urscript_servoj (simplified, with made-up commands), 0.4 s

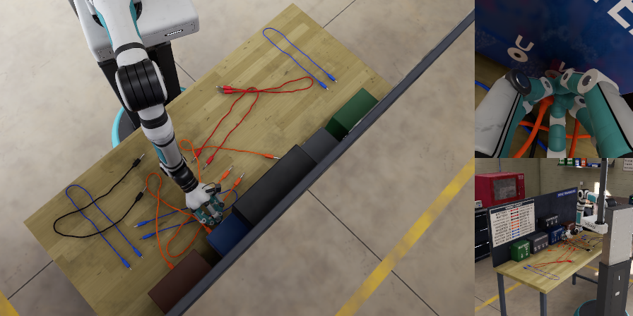R joints 1 77 99 -22 -55 111, 681 70 56, 80 30 -52, 17 -95 -28, 4, tips 0 -7 143, 9 -2 143, 4 7 143, -4 14 145, -11 -9 145. Torso joints 932. Base. Camera 869 15 1351, -27 15 -95, 37 93 4
servoj([0.0133, 1.3466, 1.7248, -0.3894, -0.9538, 1.9336])
rq_move(249)
set_thumb([0.000, -0.007, 0.143])
set_index([0.009, -0.002, 0.143])
set_middle([0.004, 0.007, 0.143])
set_ring([-0.004, 0.014, 0.145])
set_little([-0.011, -0.009, 0.145])
set_torso([0.932])
set_base([0.000, 0.000, 0.0000])

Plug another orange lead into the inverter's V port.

servoj([0.0021, 1.3557, 1.6839, -0.3857, -0.9278, 1.9458])
rq_move(238)
set_thumb([0.000, 0.009, 0.132])
set_index([-0.015, 0.005, 0.125])
set_middle([-0.010, -0.013, 0.124])
set_ring([0.009, -0.013, 0.124])
set_little([0.015, 0.007, 0.123])
